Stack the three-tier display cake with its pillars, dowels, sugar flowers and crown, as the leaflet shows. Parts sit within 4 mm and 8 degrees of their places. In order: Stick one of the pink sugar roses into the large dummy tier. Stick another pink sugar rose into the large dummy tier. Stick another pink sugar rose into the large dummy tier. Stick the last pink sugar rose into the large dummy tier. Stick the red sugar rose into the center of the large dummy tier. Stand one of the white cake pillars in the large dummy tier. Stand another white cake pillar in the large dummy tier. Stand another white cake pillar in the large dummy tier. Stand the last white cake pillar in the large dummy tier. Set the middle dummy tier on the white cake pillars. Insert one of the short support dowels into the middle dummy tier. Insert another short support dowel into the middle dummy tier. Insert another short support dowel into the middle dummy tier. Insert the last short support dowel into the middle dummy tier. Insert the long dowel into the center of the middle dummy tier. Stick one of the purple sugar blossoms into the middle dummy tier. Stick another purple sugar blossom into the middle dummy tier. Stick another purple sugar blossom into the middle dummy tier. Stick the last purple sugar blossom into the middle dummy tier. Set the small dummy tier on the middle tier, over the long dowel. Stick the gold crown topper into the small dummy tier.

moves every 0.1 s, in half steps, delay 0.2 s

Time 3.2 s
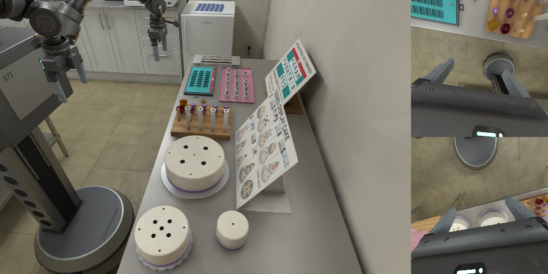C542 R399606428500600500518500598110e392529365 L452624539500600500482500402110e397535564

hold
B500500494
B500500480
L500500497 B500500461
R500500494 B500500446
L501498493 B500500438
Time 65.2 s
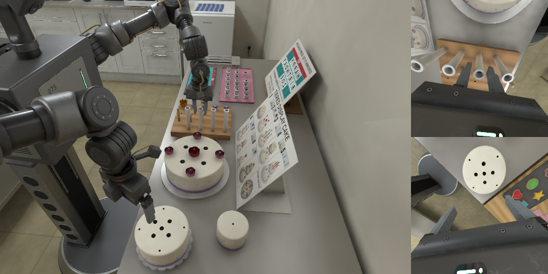C542 R458638340500600500581500442110e419550296 L499664477500600500402500518033e476569528

L500500500500500500497
hold
L500500500500500500497
hold
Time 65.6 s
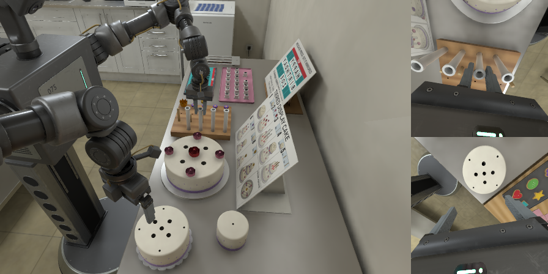C542 R458638340500600500581500442110e419550296 L499664477500600500402500518026e476569528

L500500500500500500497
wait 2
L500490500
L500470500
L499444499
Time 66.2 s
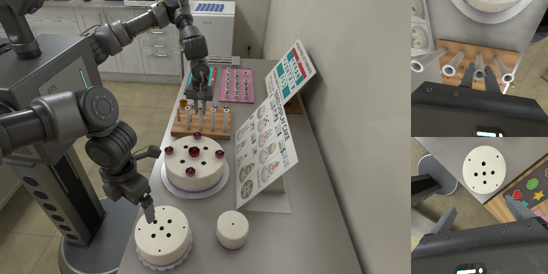C542 R458638340500600500581500442110e419550296 L499664477500600500402500518023e476569528

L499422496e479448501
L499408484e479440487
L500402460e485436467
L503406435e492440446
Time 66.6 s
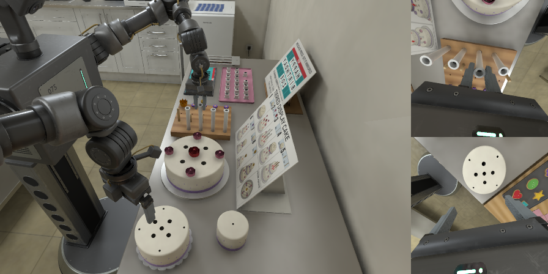C542 R458638340500600500581500442110e419550296 L499651476500600500402500518024e473560528

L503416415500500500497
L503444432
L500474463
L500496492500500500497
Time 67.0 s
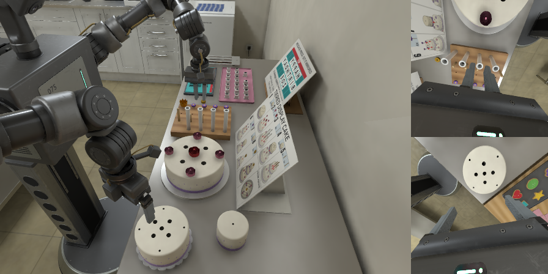C542 R458638340500600500581500442110e419550296 L499637465500600500402500518021e472551517

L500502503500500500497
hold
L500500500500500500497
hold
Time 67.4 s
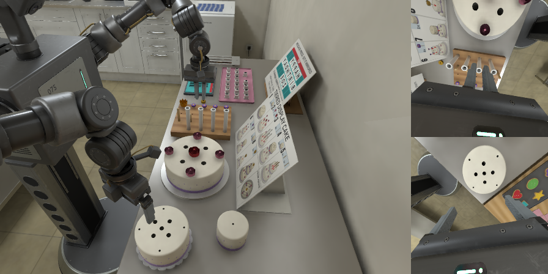C542 R458638340500600500581500442110e419550296 L499635462500600500402500518015e472550516

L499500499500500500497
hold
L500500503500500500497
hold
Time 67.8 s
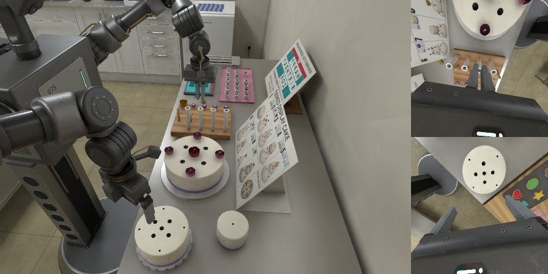C542 R458638340500600500581500442110e419550296 L499635462500600500402500518008e472550516

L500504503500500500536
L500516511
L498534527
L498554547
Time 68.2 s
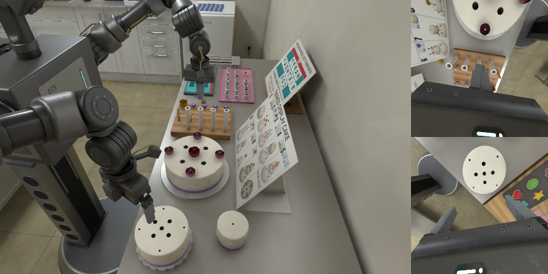C542 R458638340500600500581500442110e419550296 L499636462500600500402500518000e472551516

L498566558
L498570561
L498564552
L498552535
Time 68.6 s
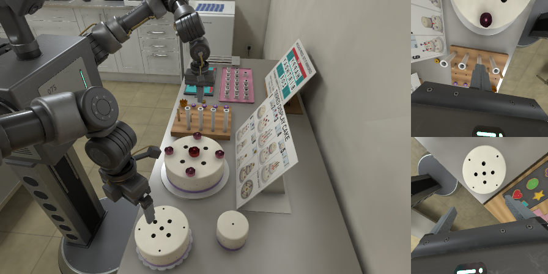C542 R458638340500600500581500442110e419550296 L499646471500600500402500518000e473558525

L498538521
hold
L500506503
hold
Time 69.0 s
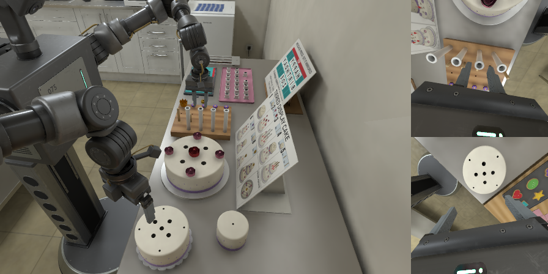C542 R458638340500600500581500442110e419550296 L499655477500600500402500518036e474564529

hold
L499518499e504504493
L500536500
L500548500
L500544500
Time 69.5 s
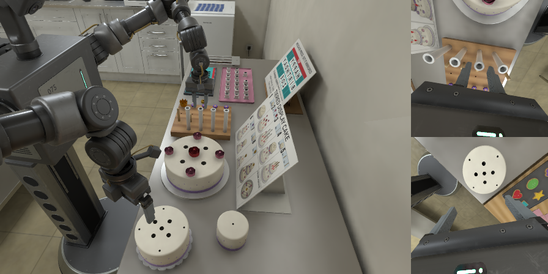C542 R458638340500600500581500442110e419550296 L499659477500600500402500518036e474565528

L500530500
hold
hold
hold
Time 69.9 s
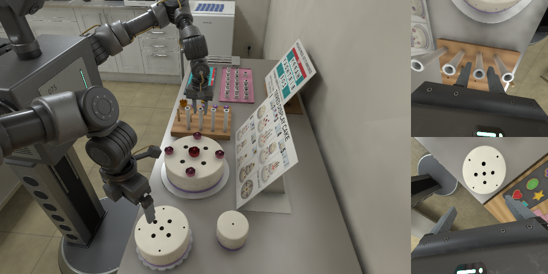C542 R458638340500600500581500442110e419550296 L499664477500600500402500518036e476569528

hold
L500500500500500500497
hold
hold
L500500500500500500497
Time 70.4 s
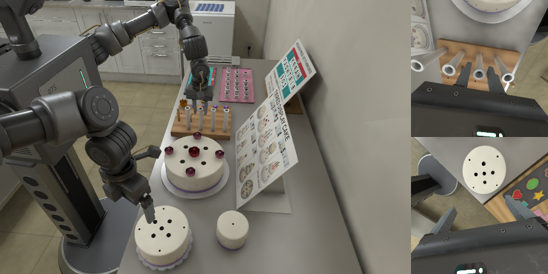C542 R458638340500600500581500442110e419550296 L499664477500600500402500518034e476569528

hold
L500500500500500500497
hold
L499500499500500500497
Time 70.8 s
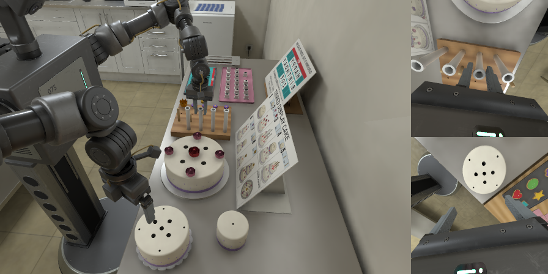C542 R458638340500600500581500442110e419550296 L499664477500600500402500518027e476569528

hold
L500500500500500500497
hold
L499500501500500500497
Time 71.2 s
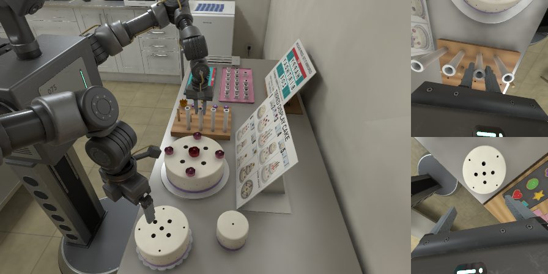C542 R458638340500600500581500442110e419550296 L499664477500600500402500518023e476569528

L499496501
L500480500
L500458500
L500432497
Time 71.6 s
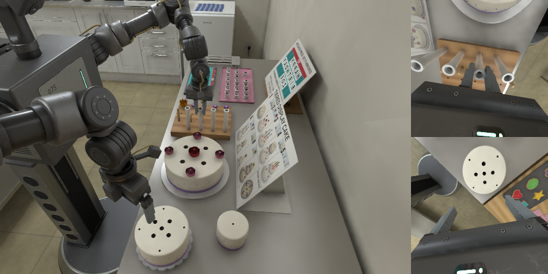C542 R458638340500600500581500442110e419550296 L499664477500600500402500518023e476568528

L500414492e479444496
L502404470e482436476
L502402448
L502412425
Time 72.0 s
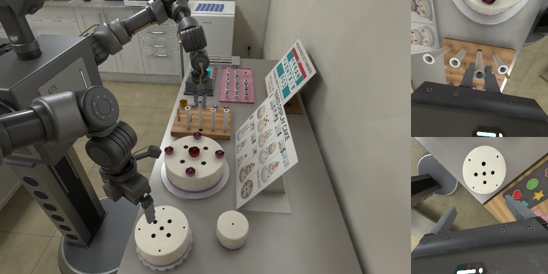C542 R458638340500600500581500442110e419550296 L499651476500600500402500518023e472559527

L503422410
L503436398e496442402
L503446393e495446392
L503456387e496458388
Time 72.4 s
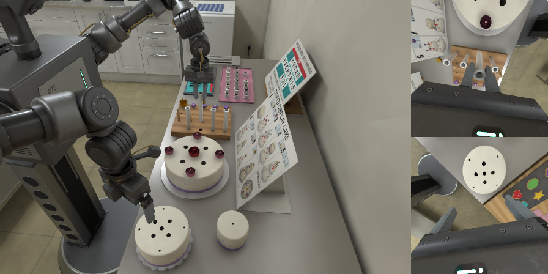C542 R458638340500600500581500442110e419550296 L499635462500600500402500518023e472549513

L503466384e501480390
L505476380e501490387
L505484380e499500385
L503496381e498508384
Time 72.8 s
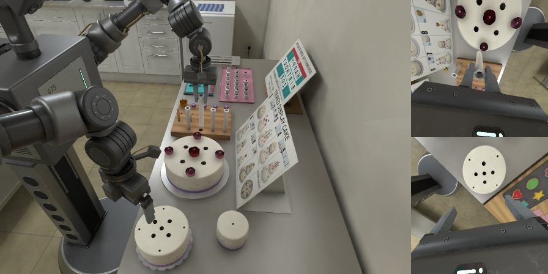C542 R458638340500600500581500442110e419550296 L500627441500600500402500518023e472543492

L503510384500500500500e495518384
L503532393
L503552410
L503560441
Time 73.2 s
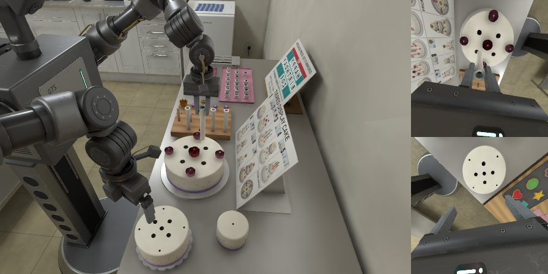C542 R458638340500600500581500442110e419550296 L501627419500600501402500518023e471546470

L503554472
L501534493
hold
hold
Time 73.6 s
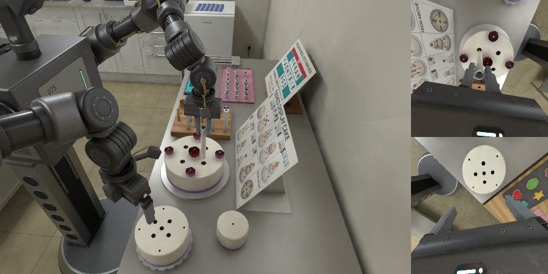C542 R458638340500600500581500442110e419550296 L502637408500600501402499518023e473553462

hold
hold
L500510500
L500518500
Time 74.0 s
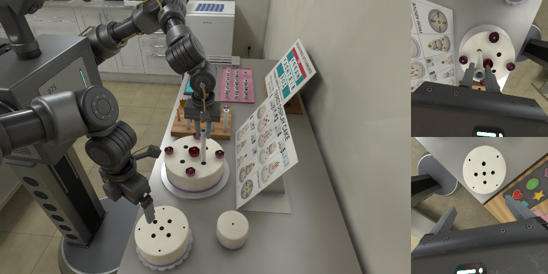C542 R458638340500600500581500442110e419550296 L502638408500600500402500518023e473554463

L500526500
L500528500
L500540500
L500554500
